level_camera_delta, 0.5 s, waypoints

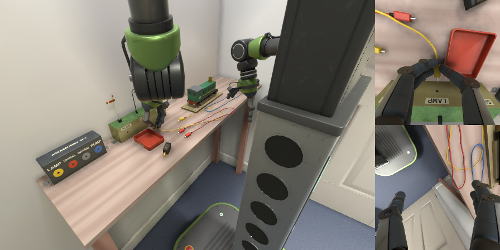R 209 380 703, -7 94 32, -39 -32 86, 126, tips 0 -75 146, 12 74 147, -12 74 147. L -155 420 648, -1 100 1, -66 0 -76, 3, tips 0 11 145, 12 -7 146, -12 -12 148. Base. Camera 464, -3 55 83, 100 5 0

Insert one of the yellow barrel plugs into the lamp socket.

R500500500500500500500i500500500m500500500 L514510520501489501497t500488495i500507497m500513495 B500501500
